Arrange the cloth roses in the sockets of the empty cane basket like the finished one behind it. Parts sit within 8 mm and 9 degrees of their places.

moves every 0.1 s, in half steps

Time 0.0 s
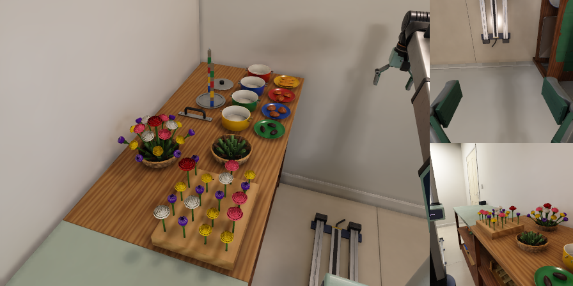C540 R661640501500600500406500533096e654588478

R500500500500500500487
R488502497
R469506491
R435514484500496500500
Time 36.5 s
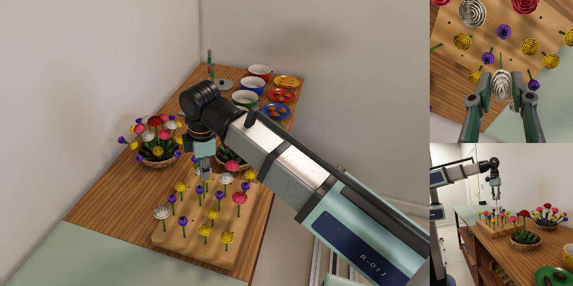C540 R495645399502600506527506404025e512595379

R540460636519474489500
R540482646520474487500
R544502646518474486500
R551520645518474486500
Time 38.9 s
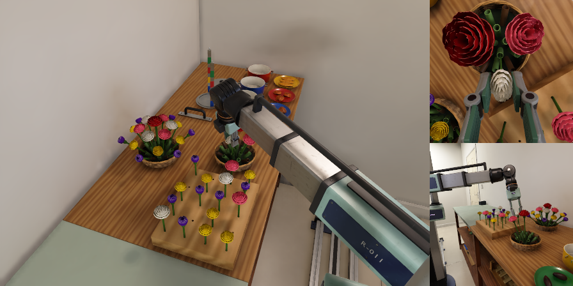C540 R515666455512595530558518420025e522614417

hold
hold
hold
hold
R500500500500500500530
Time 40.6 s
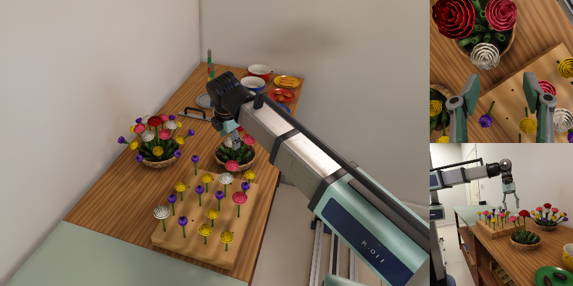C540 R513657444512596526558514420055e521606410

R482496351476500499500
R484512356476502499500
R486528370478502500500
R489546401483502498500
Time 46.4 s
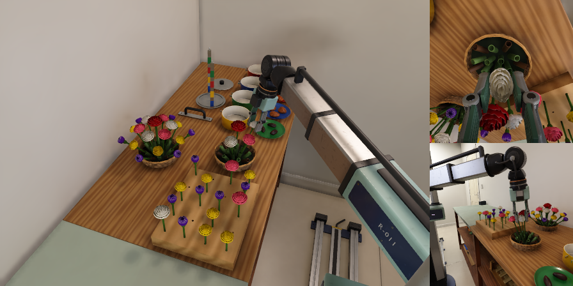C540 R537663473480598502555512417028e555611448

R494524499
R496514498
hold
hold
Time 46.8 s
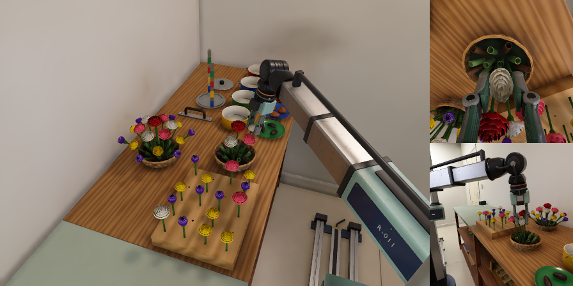C540 R536667473480598502555512417028e554613448

hold
R500500500500500500528
hold
hold
hold
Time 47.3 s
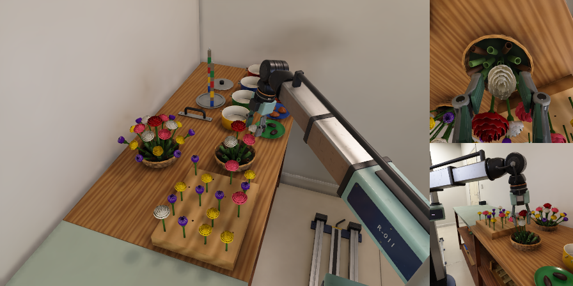C540 R536667473480598502555512417055e554613448

hold
hold
R502488501
R508468502
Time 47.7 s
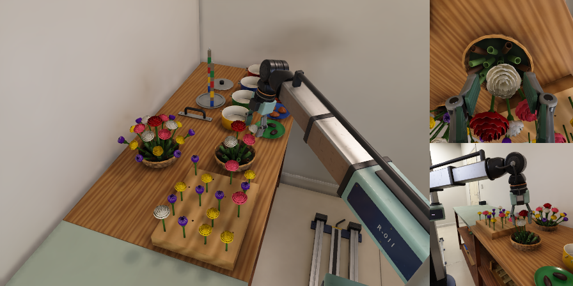C540 R536666473480598502555512417056e555613448

R515450492500502500500
R519438474
R517442444499508497500
R506450410498512495500
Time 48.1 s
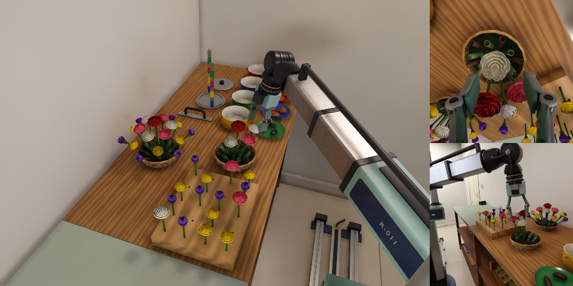C540 R538658470481598502554512417056e557606445

R494466381495518491500
R479480365496520489500
R469492358495522488500
R463500357496522489500
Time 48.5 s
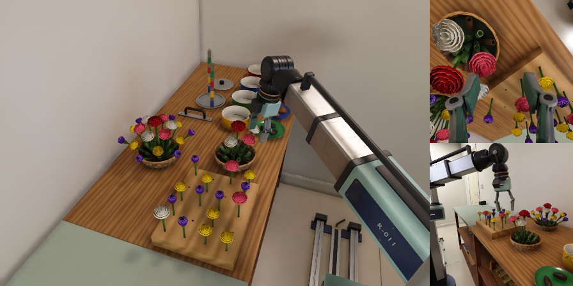C540 R535654448487599502545508411056e553602427

R459502357496522489500
R456504358496522489500
R456506358496522489500
R456508358496522489500
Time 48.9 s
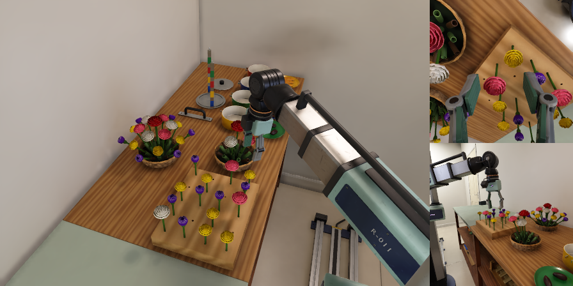C540 R529655426493600502534504406056e546603406

R458510359495522491500
R458514359496522489500
R461524367497520492500
R462536381497516492500
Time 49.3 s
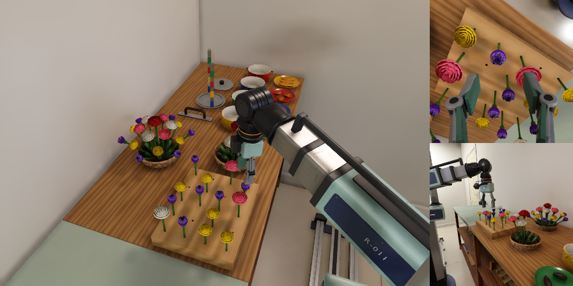C540 R522657405498600501523501403056e539605387

R472550408498512495500
R483562440
R491564469
R495558487
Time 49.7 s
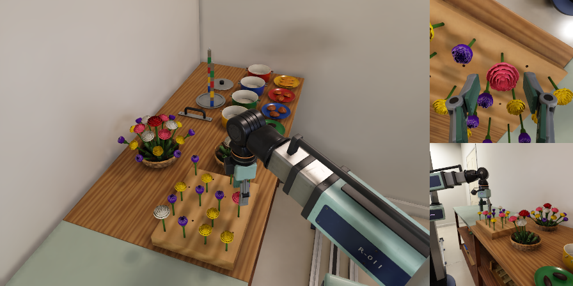C540 R519666395500600500519500402056e535612376

R498542495
R499526497
hold
hold
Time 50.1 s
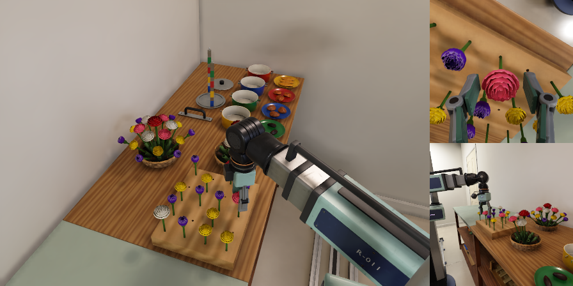C540 R519671395500600500519500402056e535616376

hold
hold
R500500500500500500471
hold
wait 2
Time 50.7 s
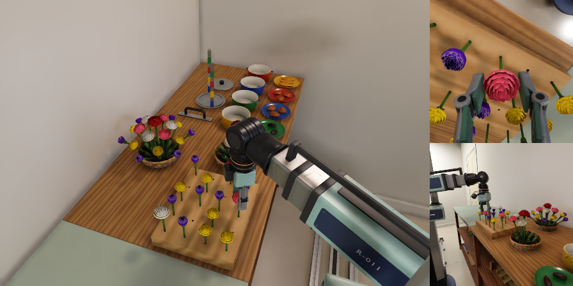C540 R519671395500600500519500402041e535616376

hold
hold
R499502502500500500492
hold
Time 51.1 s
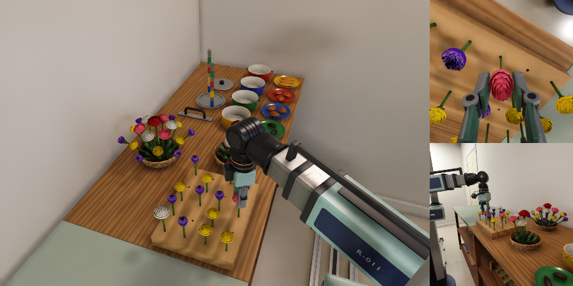C540 R519670395500600500519500402028e535616376

hold
hold
hold
R500482500
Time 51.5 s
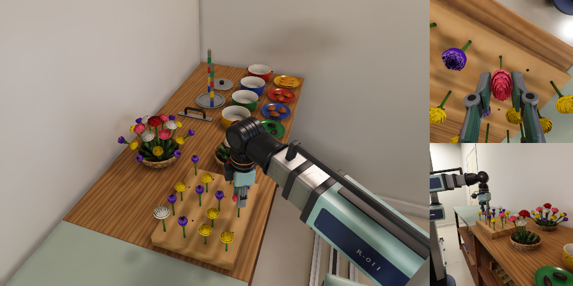C540 R519670395500600500519500402026e535616376

R499458502
R499428502
R496408507
R482412527499504497500
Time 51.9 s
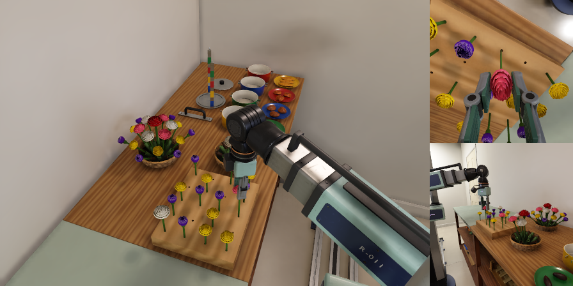C540 R519660395500600500519500402026e535609376

R468426551501508494500
R450450580503514490500
R436468602504520487500
R429482617505522485500
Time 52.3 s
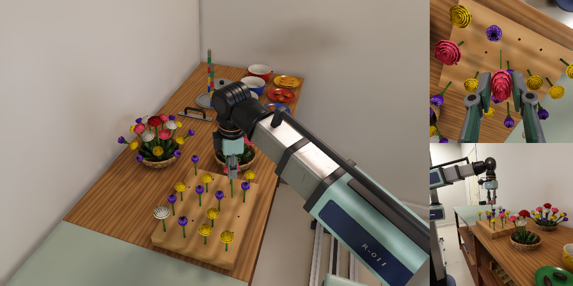C540 R511652407505600501512501401025e527601386

R428490625504524482500
R436494631506524483500
R447494635506526483500
R461494639508526484500
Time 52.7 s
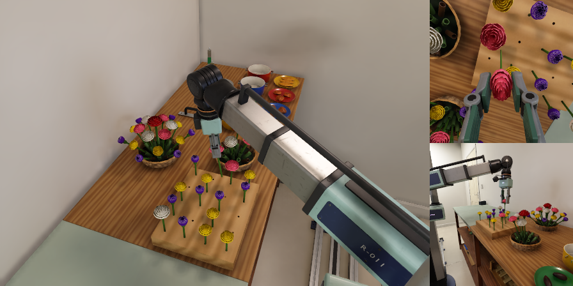C540 R502651427514599503499503400025e511599404

R472494642508524484500
R482494645508524484500
R490496647510524485500
R502502641510522485500
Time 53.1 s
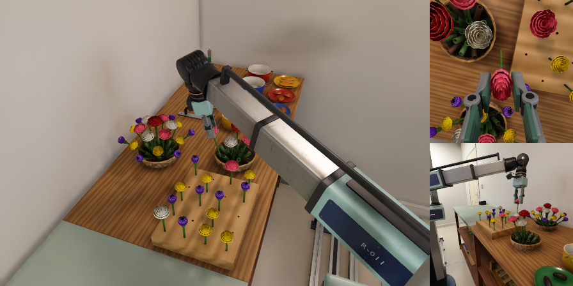C540 R499650449523597504486508401025e501599425

R509510631509520487500
R514524603507514490500
R518534573
R514530540504504497500
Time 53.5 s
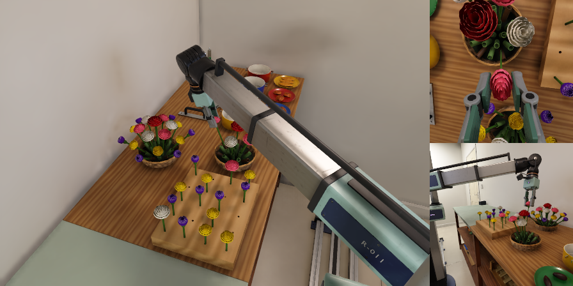C540 R501653465529596505479512403025e499602441

hold
R504508506
hold
hold
hold
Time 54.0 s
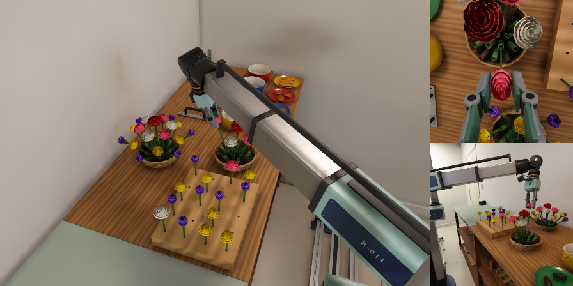C540 R501655467529596506479512403025e499604443

R504514500
R509528500
R511538501
R513540502
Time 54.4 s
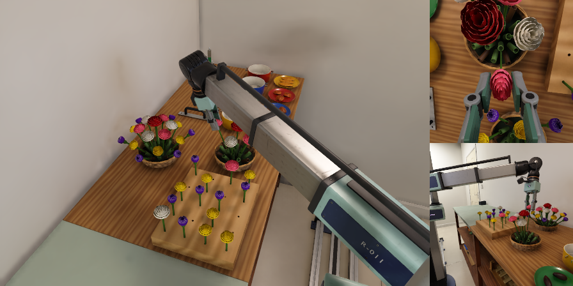C540 R503658467529596506479512403025e500607443

R511540501
R513540502
R511538501
R511534501
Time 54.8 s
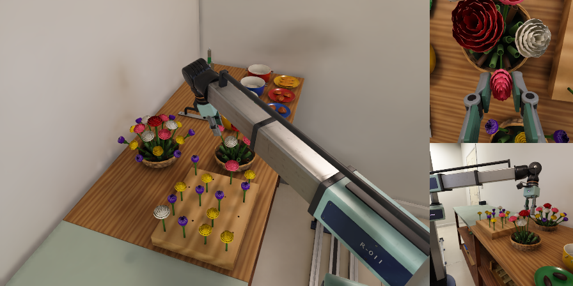C540 R504664467529596506479512403025e502612443

R506524501
hold
hold
hold
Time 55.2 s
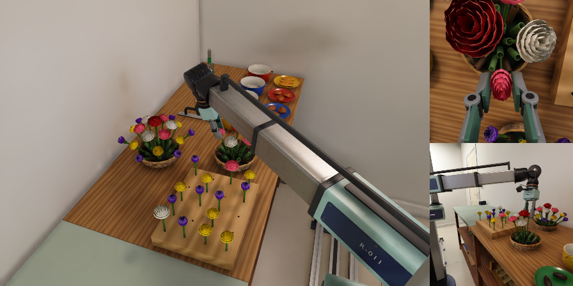C540 R505667467529596506479513403025e503615443

hold
R500500500500500500530
hold
hold
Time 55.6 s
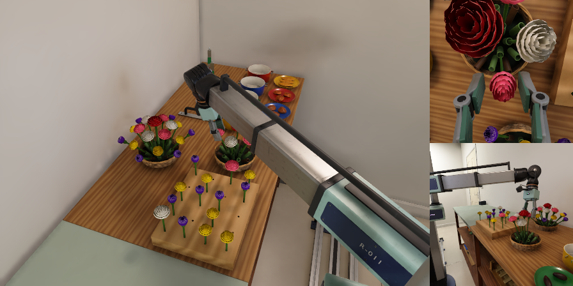C540 R505667467529596506479513403054e503615443

hold
R500496500
R494480499
R487460494
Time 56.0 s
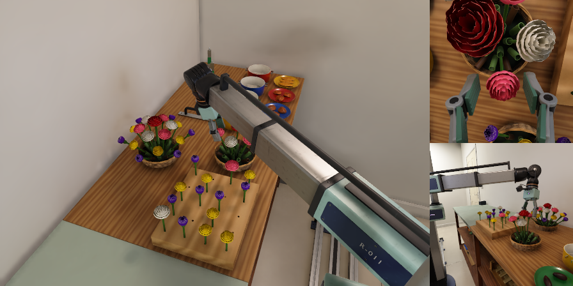C540 R505666467529596506479513403056e503614443

R475446479498498499500
R466444456497494501500
R456454427496488503500
R449466399494480504500
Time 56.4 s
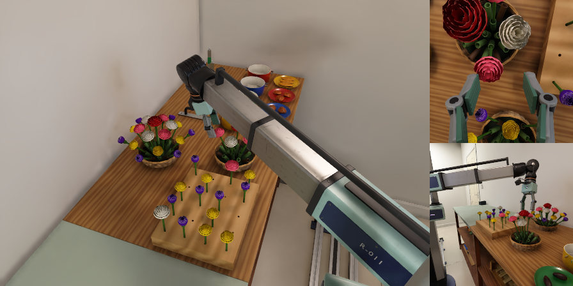C540 R500658460528596506482511402056e499607438

R444478379494474504500
R442488369493472505500
R441496366493470505500
R444498365493470505500
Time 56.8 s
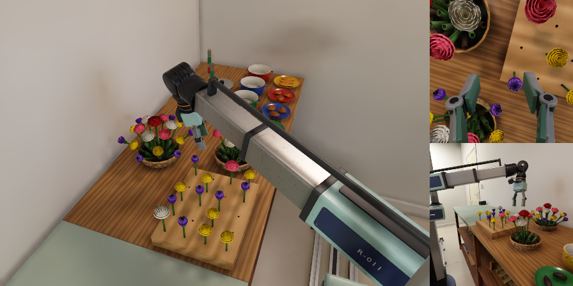C540 R491656440525597507497508400056e494604420

R442500364491470505500
R442500364491470505500
R442500364492470507500
R444502365492470507500
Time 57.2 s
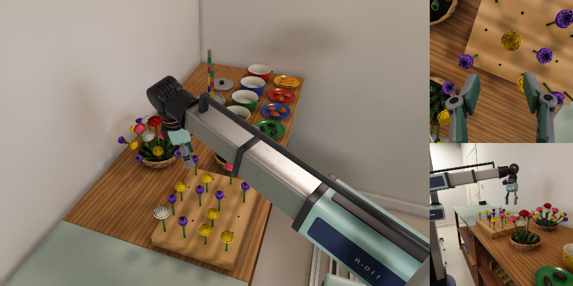C540 R482656419521598506513504401056e488604401

R444502365493470505500
R444504365493470505500
R441508366495470506500
R444514368495470506500
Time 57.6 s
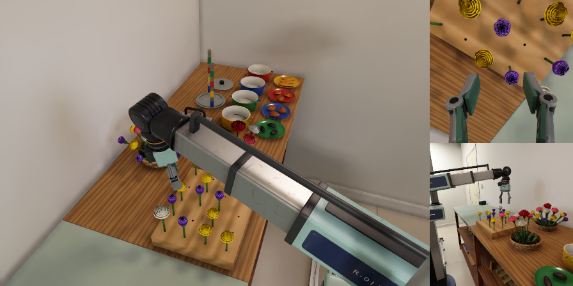C540 R474656401518598506527501404056e484604383

R450526380495474506500
R457540397496480505500
R470554430
R483564458
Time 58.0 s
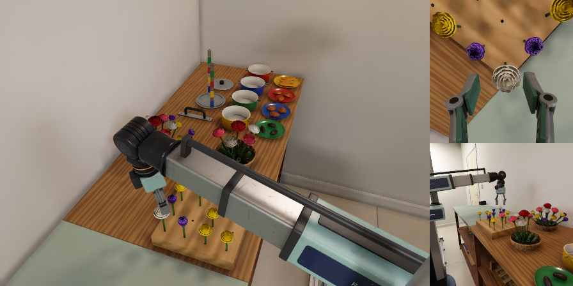C540 R467661384515599507538501408056e480608368

R491562482
R497550492
R499532497
hold
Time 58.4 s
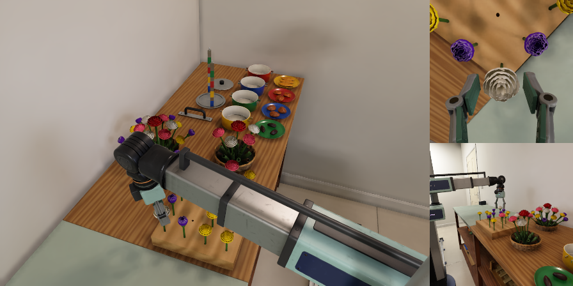C540 R466670382514599506539500408056e479616366

hold
hold
hold
R500500500500500500471
hold
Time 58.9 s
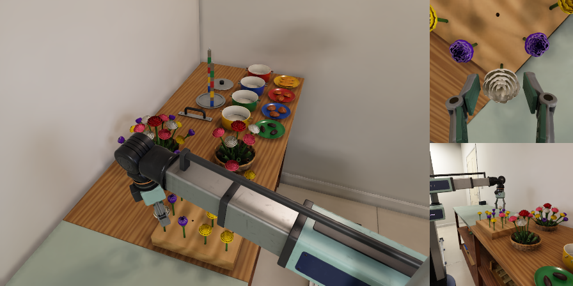C540 R466671382514599506539500408054e479616366

hold
hold
hold
hold
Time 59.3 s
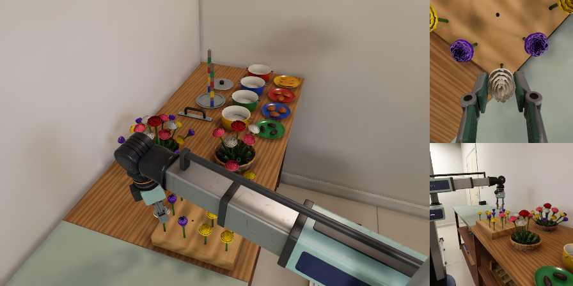C540 R466670382514599506539500408031e479616366

hold
hold
hold
R499480502
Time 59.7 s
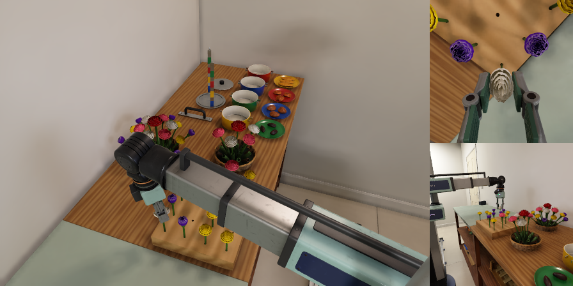C540 R466670382514599506539500408028e479616366

R499456502
R505424504
R513402511498498499500
R533400527498492499500
